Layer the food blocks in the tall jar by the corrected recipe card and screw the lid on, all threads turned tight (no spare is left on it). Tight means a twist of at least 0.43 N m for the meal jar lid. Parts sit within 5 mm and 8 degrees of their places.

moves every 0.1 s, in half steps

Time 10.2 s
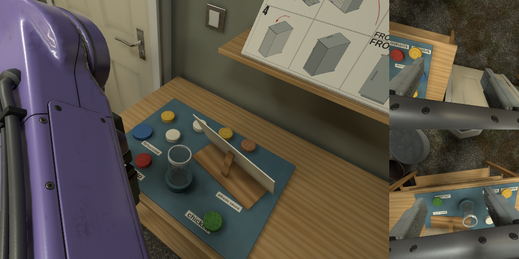C547 R471582293500600500416500555094e499551217 L399596370500600500416500555094e322545337

hold
B504500499
B513500497
B526500494
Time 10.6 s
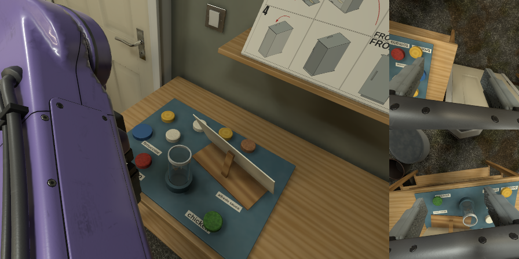C547 R472581294500600501417500555094e500551218 L401595371500600500416500555094e323545339

B540500491
B551499488
B560499486
B566499485
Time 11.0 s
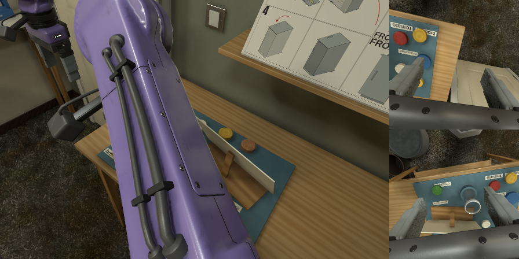C547 R487582309500600500418500558094e509551229 L417596388500600500418500558094e336545356

B569499486
B569499485
B565499486
B559499488
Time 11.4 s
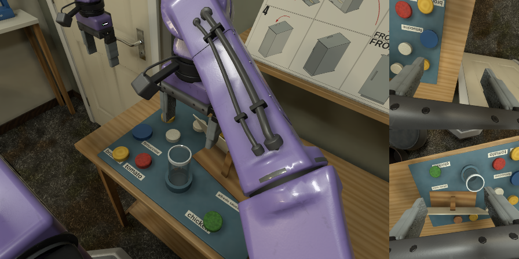C547 R505582327500600500421500561094e524551247 L439596409500600500421500561094e357545380

B550499489
B539500492
B526500495
B512500497
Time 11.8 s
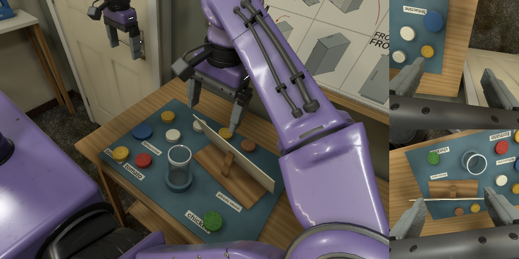C547 R515582336499600500422500563094e534551257 L451596420500600500422500563094e369545394

hold
hold
hold
hold
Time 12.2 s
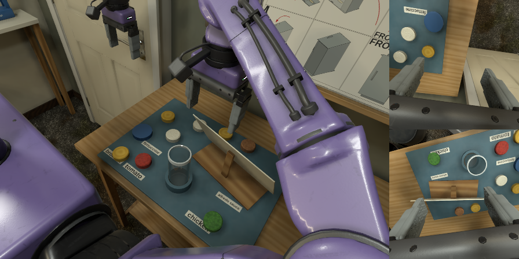C547 R514581335500600501422500563094e534551257 L450595419500600500422500563094e370545395

hold
hold
hold
hold
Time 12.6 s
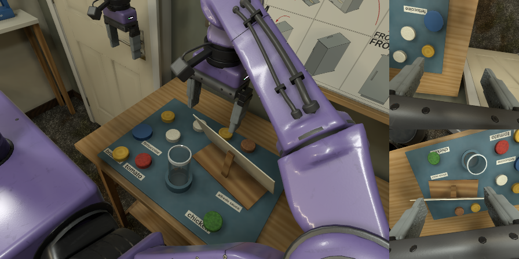C547 R514582335500600500422500563094e534551257 L450596419500600500422500563094e370545395

R510502500
R528506504498498501500
R557516510498496504500
R582524514498494507500
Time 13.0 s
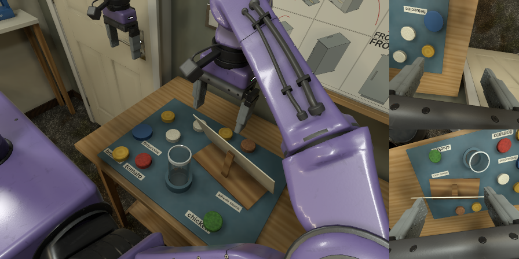C547 R519583336499600500422499562094e535552258 L450596420500600500422500563094e370545395

R603530516497494510500
R617534518497492510500e529540519
R623536519495492511500e528540524
R624536521497492510500
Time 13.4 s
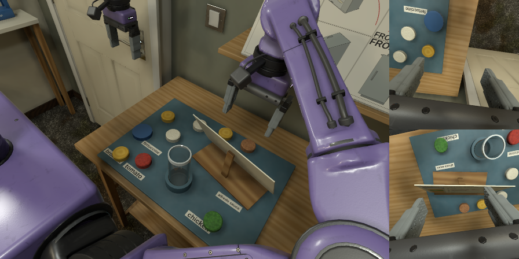C547 R537588339493600497419496559094e539557260 L450596419500600500422500563094e370545395

R619536520497492510500
R609534517497492510500
R587534514498494507500
R564532510498494504500
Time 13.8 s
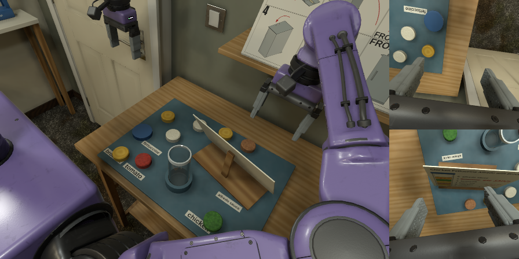C547 R553593342487599495417492556094e541561266 L450596419500600500422500563094e370545395

R538524507
R518514504500498500500
hold
R500500500
hold
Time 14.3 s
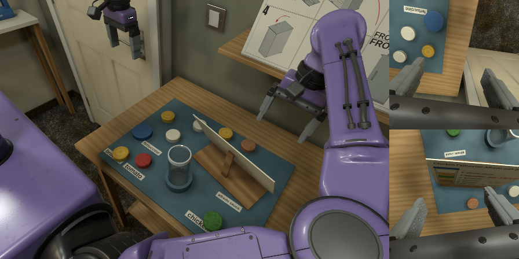C547 R557596343487599495417492555094e542563268 L450596419500600500422500563094e370545395

hold
R503504500500500500481 L504504499500500500481
R507516502 L513512501
R515546507500500497500e514530502 L527536500500502500500
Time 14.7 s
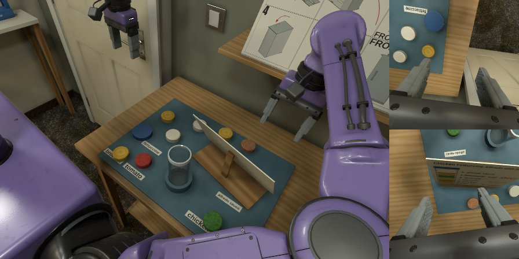C547 R557597343487599495417492555075e542563268 L451597419500600500422500563075e371545395

R524580510 L544564500
R531612515502502496500 L556592499500504500500
R534632520502502493500 L564610500500504500500e557530530
R530640528502502493500 L569618499500506500500e565536532
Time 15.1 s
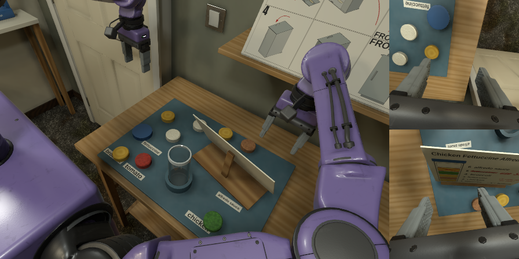C547 R562614346490599496417494555075e546571268 L460610419499600500423500564075e378547398

R523642535502502493500 L569620499e570540531
R516638545504502492500 L572620500500506497500e576542526
R509638553504504492500 L573620499e579546524
R500634562504504492500 L576620499500506497500e584552520
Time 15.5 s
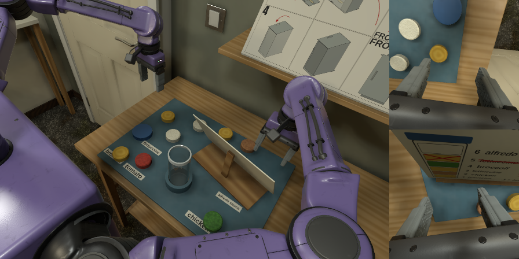C547 R564636352493600497418496557075e548580272 L471629420500600500425500566075e389554403

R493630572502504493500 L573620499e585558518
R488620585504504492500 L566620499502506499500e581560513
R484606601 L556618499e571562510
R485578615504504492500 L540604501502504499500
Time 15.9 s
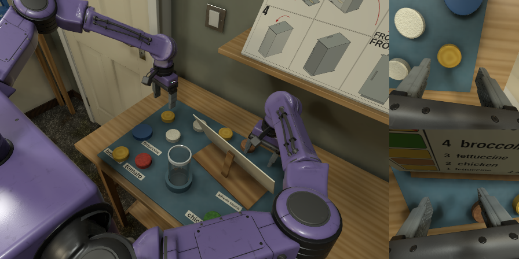C547 R563654365496600498419498558075e547587283 L481648419500600500427500568075e402563405

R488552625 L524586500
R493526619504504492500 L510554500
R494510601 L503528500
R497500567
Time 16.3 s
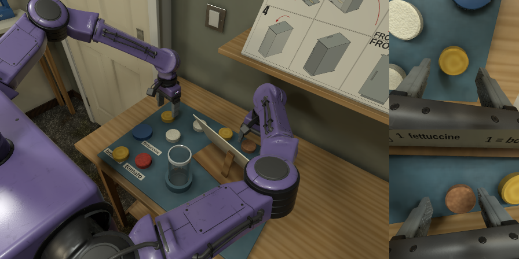C547 R562660383499600499420500559075e540591302 L483657420500600500428500569075e407568406

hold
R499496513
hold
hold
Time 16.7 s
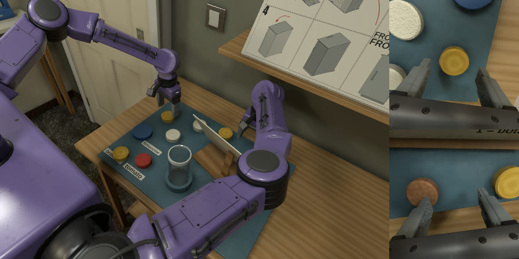C547 R562659386500600500420500560075e538592306 L483657419500600500428500569075e407569406

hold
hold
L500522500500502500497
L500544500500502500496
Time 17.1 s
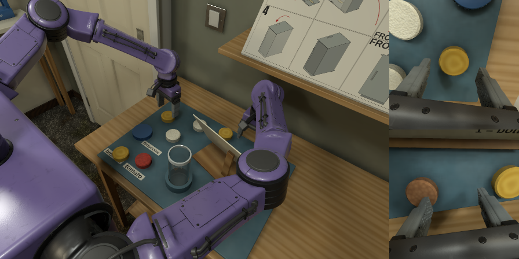C547 R561659386500600500420500560075e538592306 L483658419500600500428500569071e407569406

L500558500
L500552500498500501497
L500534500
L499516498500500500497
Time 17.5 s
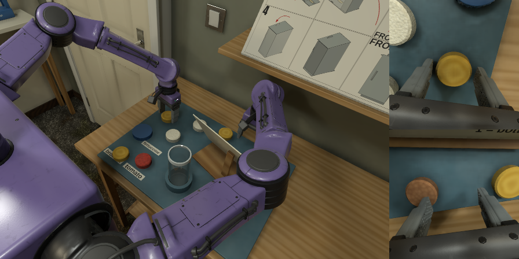C547 R562659386500600500420500560075e538592306 L483666420499600499428500569065e410573407

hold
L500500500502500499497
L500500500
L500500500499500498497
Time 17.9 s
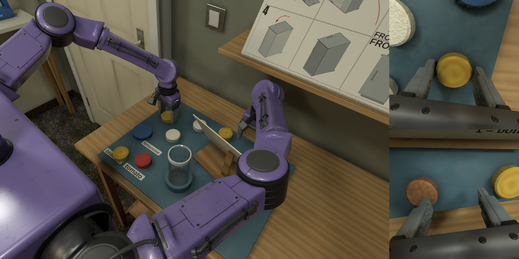C547 R561659386500600500420500560075e538592306 L483666420500600500428500569059e410573407

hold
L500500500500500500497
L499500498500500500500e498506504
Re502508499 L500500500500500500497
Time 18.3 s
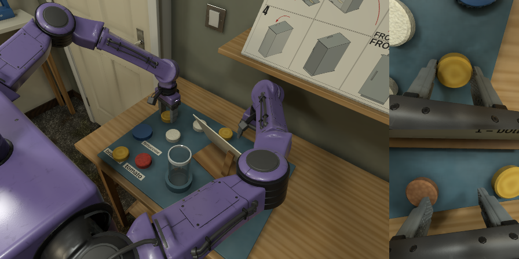C547 R561659386500600500420500560075e538592306 L483666419500600500428500569055e409573407

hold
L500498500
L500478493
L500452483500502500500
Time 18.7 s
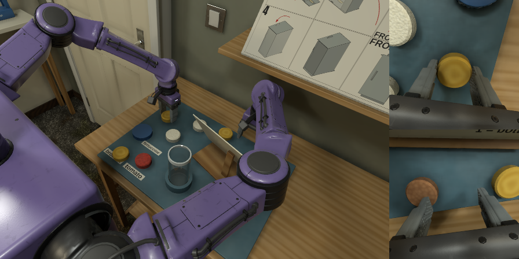C547 R562659386500600500420500560075e538593306 L483665419500600500428500569054e409573407

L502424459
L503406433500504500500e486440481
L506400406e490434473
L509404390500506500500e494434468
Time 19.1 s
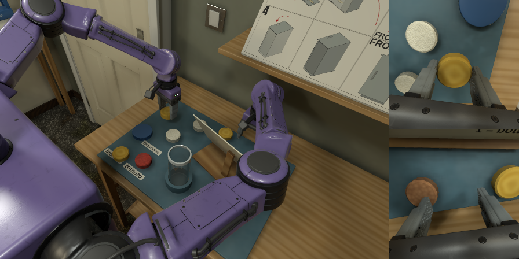C547 R561659386500600500420500560075e538593306 L484651409501600500429501571054e407565404

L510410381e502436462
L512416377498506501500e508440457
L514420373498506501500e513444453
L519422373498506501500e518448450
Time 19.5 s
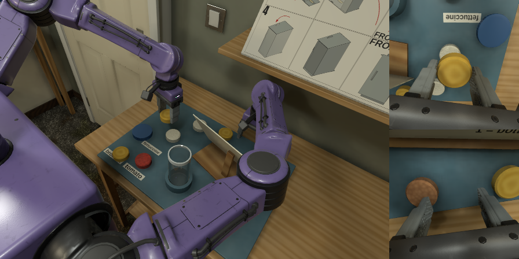C547 R561659386500600500420500560075e538593306 L486637390501600500431501573054e407555398

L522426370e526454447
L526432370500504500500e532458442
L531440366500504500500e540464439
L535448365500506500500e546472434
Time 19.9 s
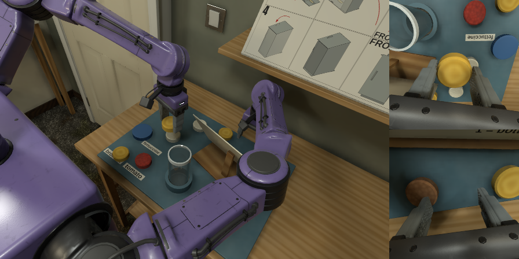C547 R561659386500600500420500560075e538593306 L491627370500600500433500574054e412547389

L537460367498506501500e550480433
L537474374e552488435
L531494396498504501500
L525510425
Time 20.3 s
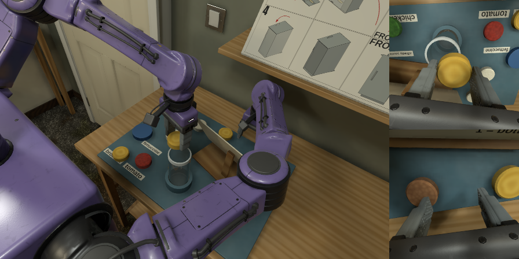C547 R562659386500600500420500560075e538593306 L497623351500600500435500576054e420545379

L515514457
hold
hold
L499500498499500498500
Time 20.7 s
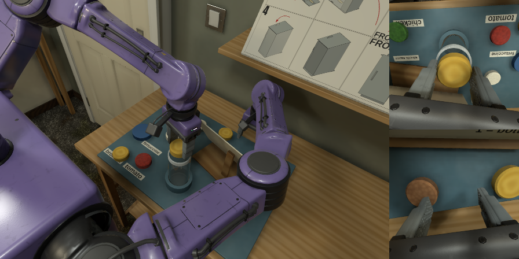C547 R562659386500600500420500560075e538593306 L498625347500600500435500576054e423545376

L500500500
hold
hold
R492500486 L500512500
R488500469 L500522500
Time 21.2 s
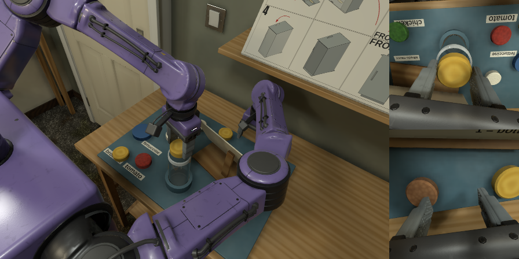C547 R561659386500600500420500560075e538593306 L498625347500600499435501576054e423545376

R489498444 L500532500
R500498428 L502532499
R520498426
R540502439
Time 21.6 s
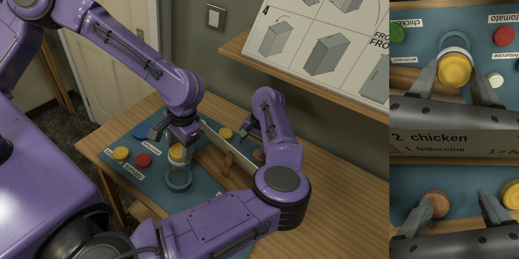C547 R561659376500600500420500560075e544590295 L498630347500600499435500576054e424547376

R554508468e509512481 L498504501
R555518497e496524515 L498502501
R546534516
R531542522
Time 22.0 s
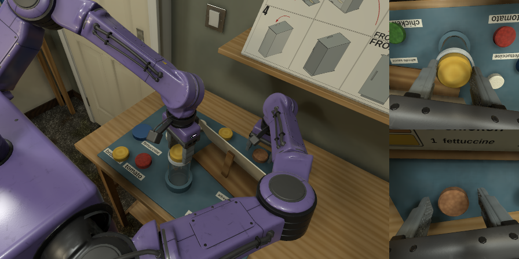C547 R569661373500600500420500560075e544592294 L498630347500600500435500576054e425547376

R516536515
hold
hold
R500502500
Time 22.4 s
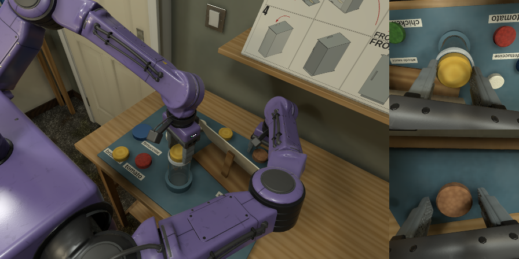C547 R571666375500600500420500560075e543595298 L498630347500600499435500576054e425547376

hold
hold
R500500500500500500497
R500500500500500500496
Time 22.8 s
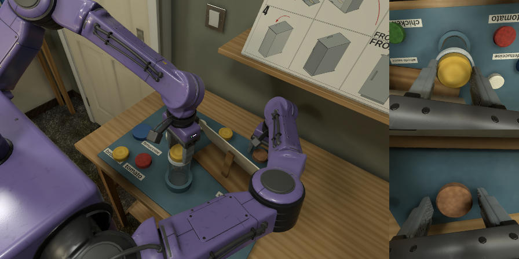C547 R571666375500600500420500560071e543595298 L498630347500600499435500576054e425547376

hold
R500498500500500500497
hold
R498500501500500500497
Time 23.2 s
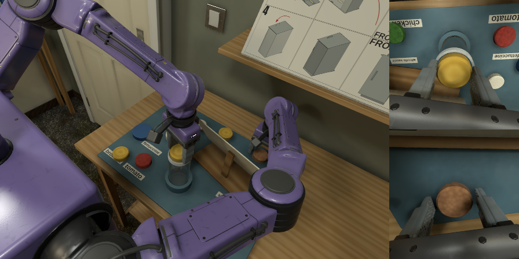C547 R571666375500600500420500560065e543595298 L498630347500600499435500576054e425547376

hold
R498500501500500500497
hold
R500498500500500500497
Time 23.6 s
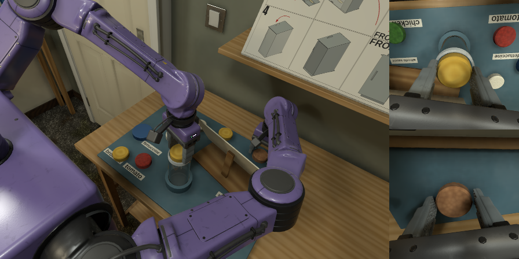C547 R571666375500600500420500560059e542595298 L498630347500600499435500576054e425547376

hold
R500500500500500500497
hold
R500500500500500500497
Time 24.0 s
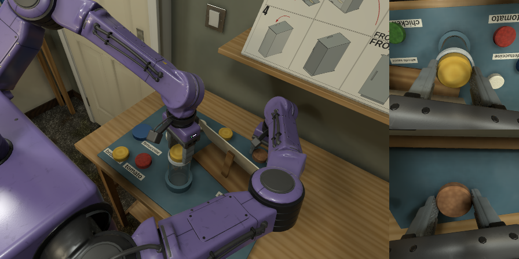C547 R571666375500600500420500560055e542595298 L498630347500600499435500576054e425547376

hold
hold
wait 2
R507486482 L500500500502500499521
R515470462 L497498502
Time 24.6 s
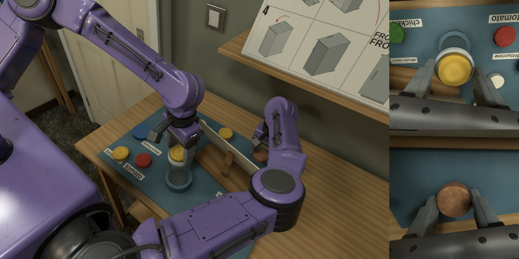C547 R572665375500600500420500560054e543595298 L498630347500600500435500576075e425547376

R529456427 L485486506
R539448397e533474396 L465472513500502500500e465486520
R545446375500498500500e532476378 L433468527e435476537
R545446365e525482371 L400476543501504502500e408472550
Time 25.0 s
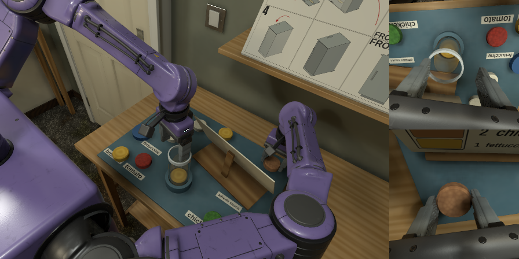C547 R578657359500600500420500559054e547591284 L492627349501600500436500577075e420545378

R539446360e515482368 L377498555501504502500e392474556
R531448359498498501500e505486368 L368520559501504502500e389484559
R518446355498496501500e495490365 L369546558501504502500e396498558
R507446354e486498362 L375564556501506502500
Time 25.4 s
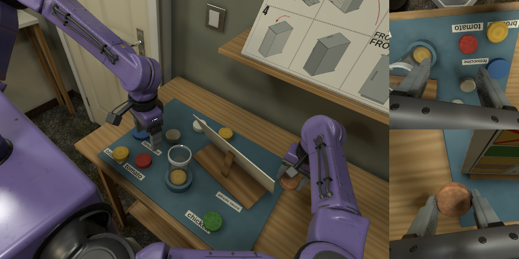C547 R583649337500600501419500558054e549588263 L473630358501600501438500578075e403541387

R488448355498494501500 L381580554
R467448360498494501500 L386588551500506503500
R440450373498492501500 L392596549e435530543
R415452386498492501500 L403600544500504500500e448536541
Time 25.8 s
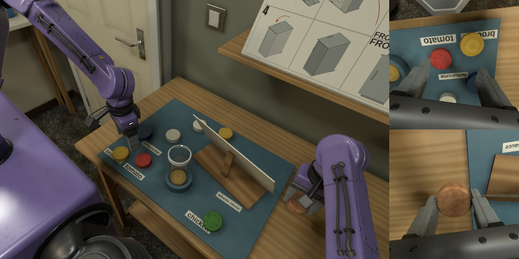C547 R578641316500600501417500555054e545589241 L455644366500600500440500580075e391544395

R389456413498492501500 L425594533500504500500e470536534
R373460441 L449582522e493530525
R363462479 L473556510
R359464511
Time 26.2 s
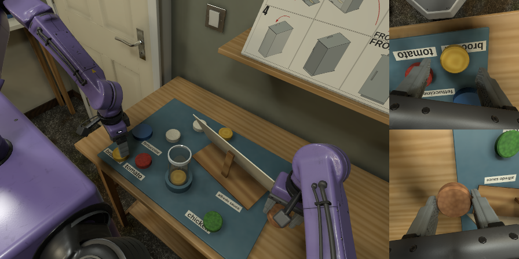C547 R559635307501600501415500553054e538594227 L447656370500600500441500581075e387550400

R362464541498502501500
R366466563
R369468578498504501500
R373470588498504501500
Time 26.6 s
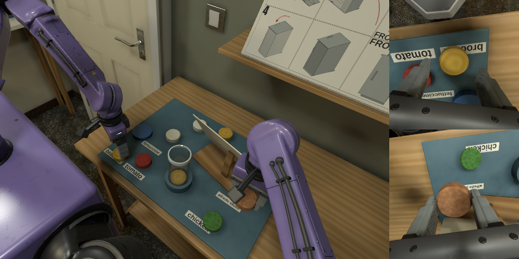C547 R538629316501600500416501554054e541590232 L447657370500600500441500581075e388550400

R375472594498506501500
R376474595501506502500e531436621
R377476597e523438630
R377478597501504502500e513440637
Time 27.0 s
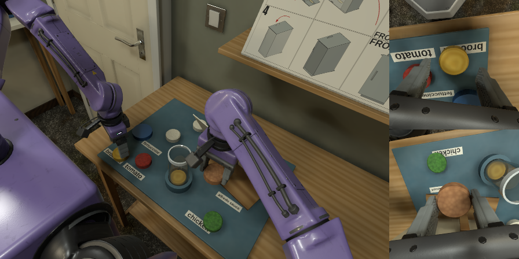C547 R519625330501600500418501557054e546580249 L447657370500600501441500581075e388550400

R379484596501504502500e501440640
R386490591e490446636
R405500577e486462614
R428508557501502502500e486478587
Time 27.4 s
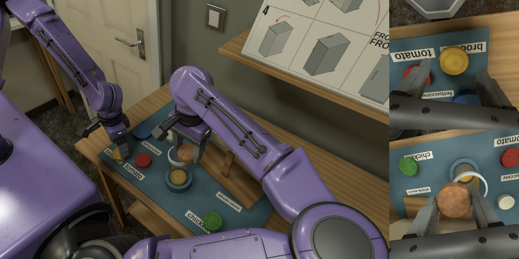C547 R502624344501600499419501558054e546571270 L447657370500600501441500581075e388550400

R456510535
hold
hold
hold
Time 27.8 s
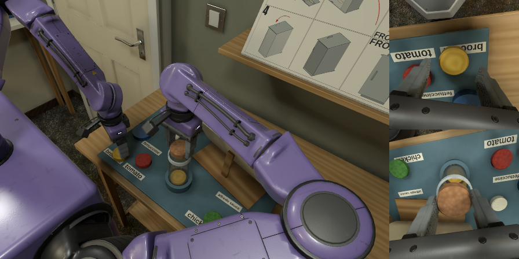C547 R498625347500600500419500558054e544570277 L447657370500600501441500581075e388550400

R498500501
hold
R498506501 L498512501500500500497
R498518501 L500536500
R500526500501500502500 L500552500500500500497
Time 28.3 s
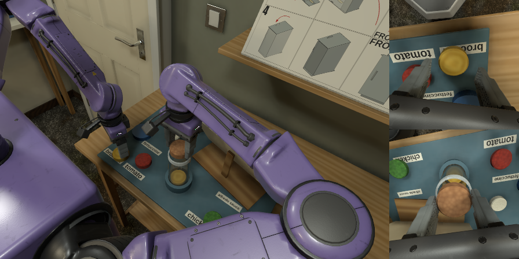C547 R498626347500600500419500558054e544570277 L447658370500600501441500581072e389550400

R500530500 L500556500e538524512
R501524502 L500542500500500500497
R500514500
L500510500500500500497
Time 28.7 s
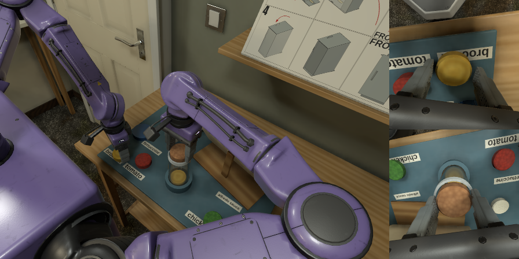C547 R498630347499600500419499558054e545572277 L447666370500600500441500581066e394553402

hold
L500500500500500500497
L500500500
L500500500500500500497
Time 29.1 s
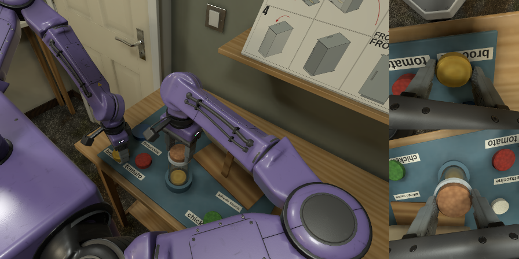C547 R498630347499600500419499558054e545572277 L447666370500600500441500581060e394553402

R500500500
L500500500500500500497
hold
R500500500500500500521 L502490499
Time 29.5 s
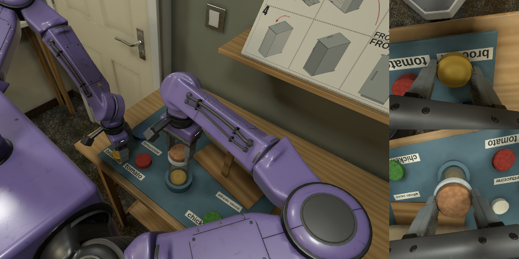C547 R498630347499600500419499558054e545572277 L447666370500600500441500581054e394554402

L508468497500500500497
R502496496 L519442491500498500500
R511484485500504500500 L539416482500496500496e485470479
R525474467500508500500 L562400472500496500509e500468473
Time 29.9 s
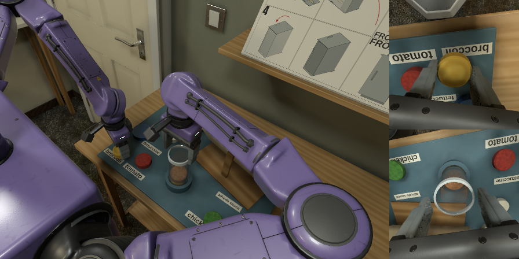C547 R498630347500600500419500559075e545572277 L449659369500600501441500580053e392550400

R546470441500516500500 L578394465e518468467
R564476421500522500500 L589394460498496501497e533468464
R576494407499526498500 L594396456498496501509e542470459
R578518403499528498500 L596400455e548474457
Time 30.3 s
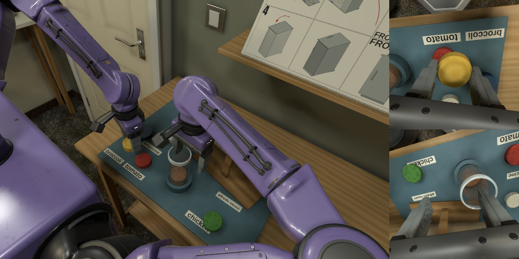C547 R507626337500600501425499566075e546574262 L462643364499600500439499579053e396545394

R573546407499528498500 L599404453499496498500e556478454
R565570413499528498500 L602410453e563482451
R558590420499528498500 L609422450499496498500e576490447
R551602431499528498500 L614438446499496498500e585500443
